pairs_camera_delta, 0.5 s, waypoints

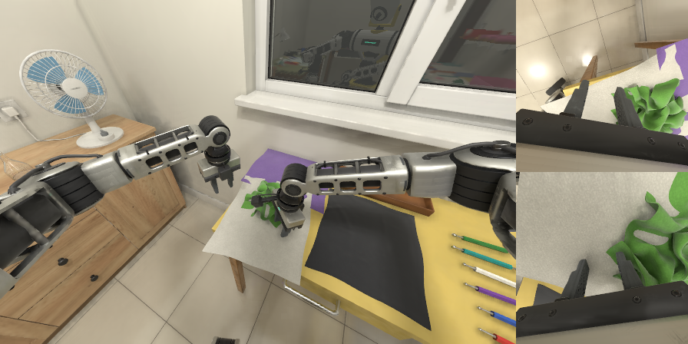R 72 168 538, -7 72 69, -31 -67 67, 43. L -115 47 566, -4 69 72, 84 -36 40, 40. Base. Head 5 42. Camera 1291, 0 -74 -67

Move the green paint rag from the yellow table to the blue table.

R: position x=-2 y=+7 z=+13 grip=-13 | L: position x=+0 y=+0 z=+0 rotation rx=+0.1 ry=+0.1 rz=+0.1 | base forward=+0 left=+0 turn_left=+0.0
